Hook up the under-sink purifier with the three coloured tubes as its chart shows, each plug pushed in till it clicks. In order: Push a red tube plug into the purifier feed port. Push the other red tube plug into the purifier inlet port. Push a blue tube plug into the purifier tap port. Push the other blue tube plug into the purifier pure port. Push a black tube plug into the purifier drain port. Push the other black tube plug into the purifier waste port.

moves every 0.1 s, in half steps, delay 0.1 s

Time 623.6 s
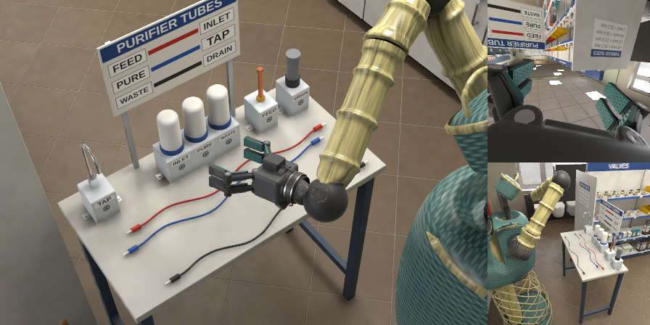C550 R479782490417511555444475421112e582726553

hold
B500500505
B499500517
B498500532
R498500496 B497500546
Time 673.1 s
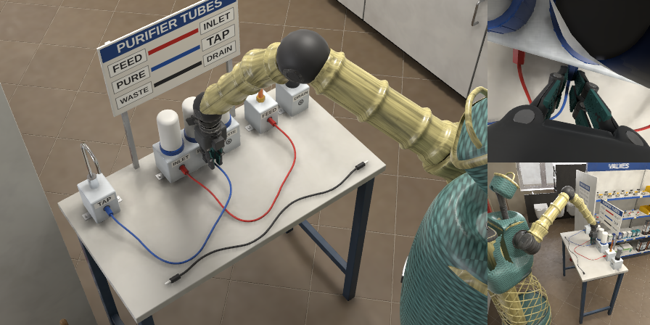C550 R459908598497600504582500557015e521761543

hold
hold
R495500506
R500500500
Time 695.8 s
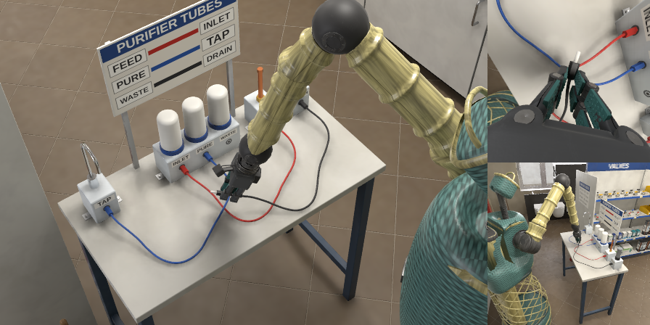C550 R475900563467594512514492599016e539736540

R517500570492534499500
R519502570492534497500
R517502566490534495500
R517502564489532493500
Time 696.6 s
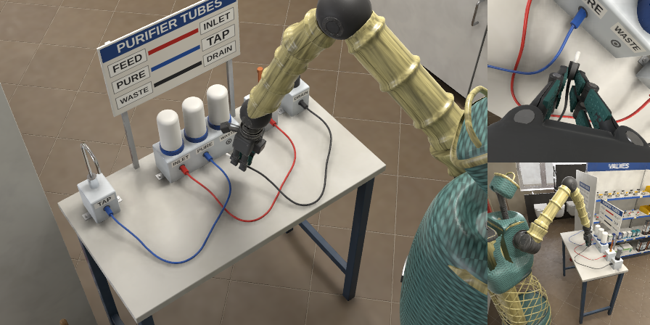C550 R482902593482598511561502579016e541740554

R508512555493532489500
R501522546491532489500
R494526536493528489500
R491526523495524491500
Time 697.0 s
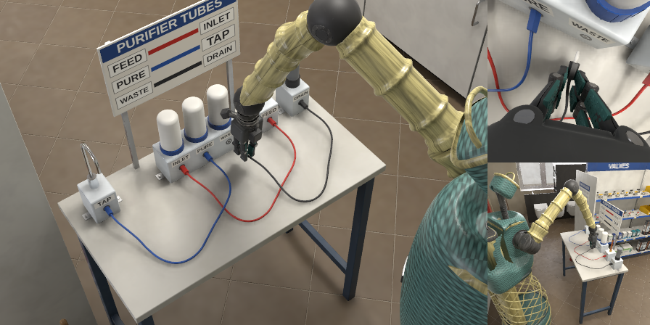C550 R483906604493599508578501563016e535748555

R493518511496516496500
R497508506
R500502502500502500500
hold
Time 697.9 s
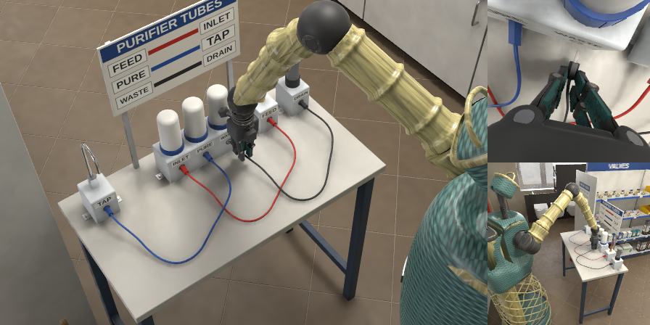C550 R482909606496600506582500557016e532751555

R479498506
R481500508
R489500511498500500500
R493498511
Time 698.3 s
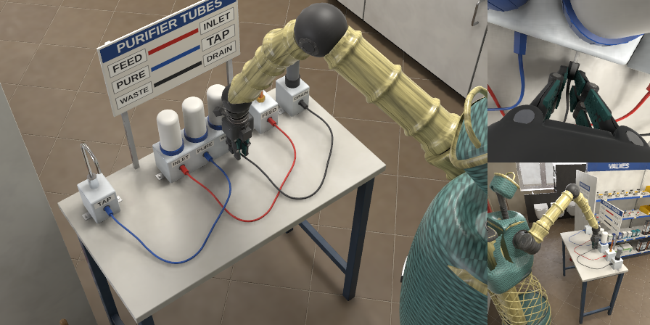C550 R478909607497600505582500557016e531753555

R491500513
R489500513
R488500515
R488500515
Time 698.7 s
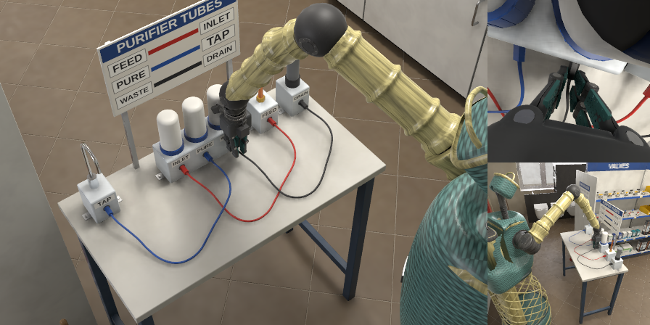C550 R477909610498600504582500557016e531755558

R488500517
R488500517
hold
R496500504
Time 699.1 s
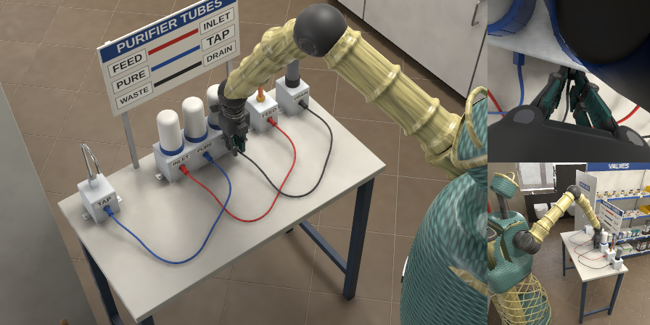C550 R476909611498600503582500557016e531756558

R500500498
R502500496
hold
hold
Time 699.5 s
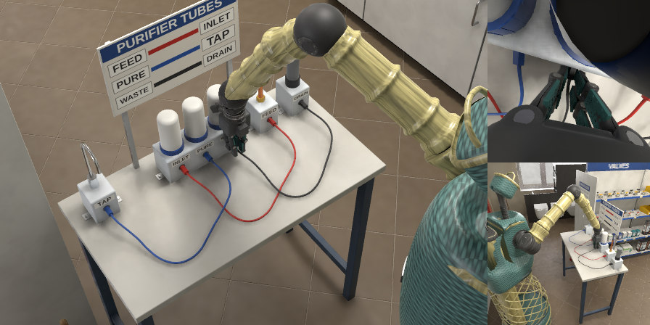C550 R476909611497600505582500557016e531755558

R500498496500500500530
hold
hold
hold
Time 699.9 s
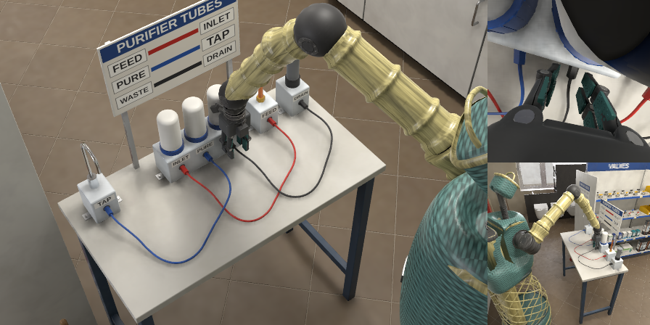C550 R476909610497600505582500557046e531755558

hold
hold
R509476489
R517450476502500502500
R527434459505500509500
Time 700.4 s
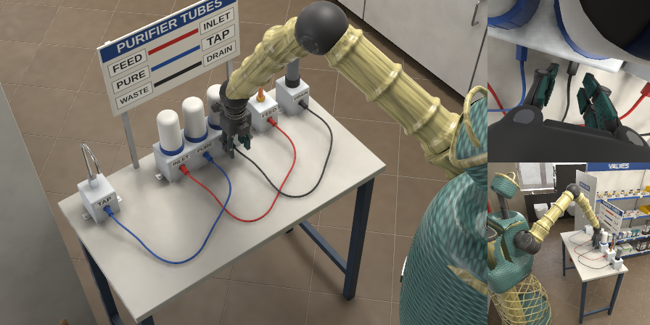C550 R478904608496600505582500557046e533750555

R536432444506500515500
R543434434510500519500
R547438433512500523500
R543442434512498523500
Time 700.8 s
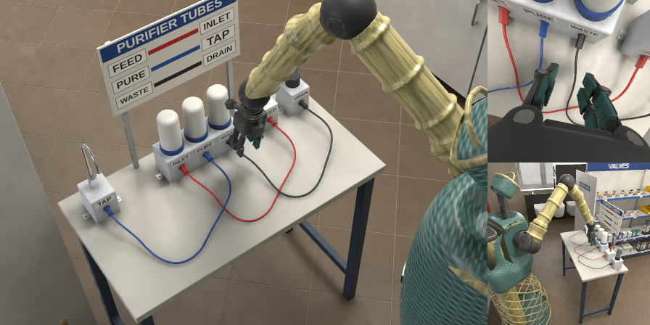C550 R486891596484598512582507557046e544736549

R538450442510498521500
R529464457506500515500
R519476470505500511500
R510488483
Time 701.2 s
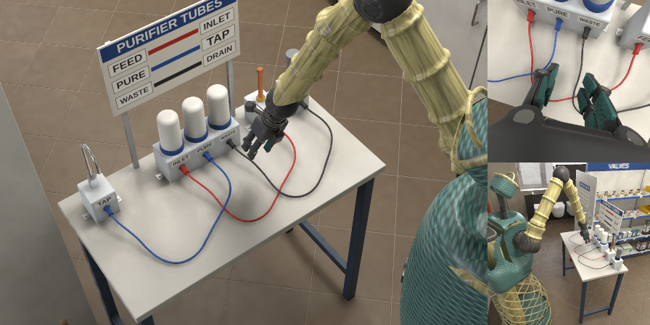C550 R494880584468593519579515559046e561721544

R503494492500500502500
hold
R500500500
hold
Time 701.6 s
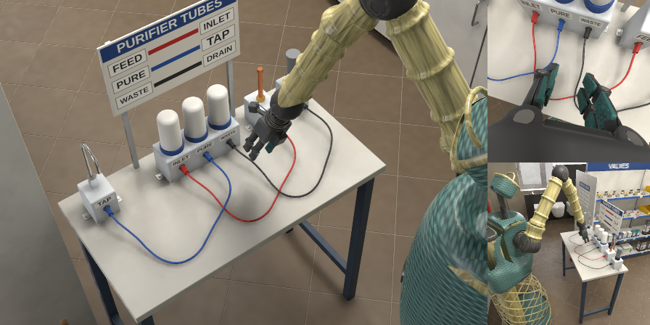C550 R494879584467593519579516559046e562720544

hold
R500500500
hold
hold
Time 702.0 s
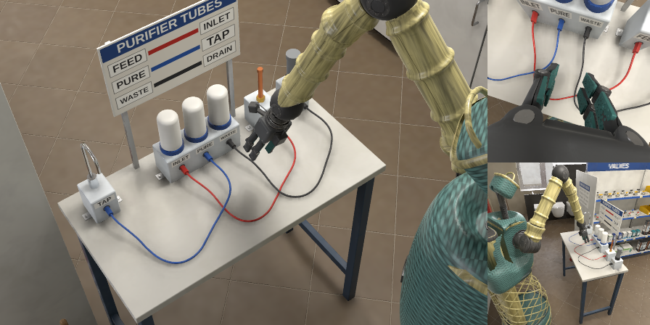C550 R494880584467593519579516559046e562720544

hold
hold
hold
hold
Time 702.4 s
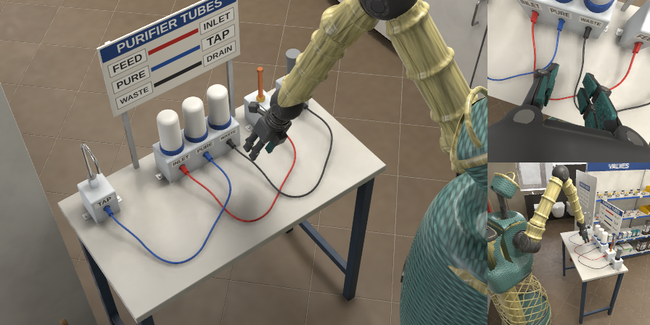C550 R494880584467593519579516559046e562720544

done
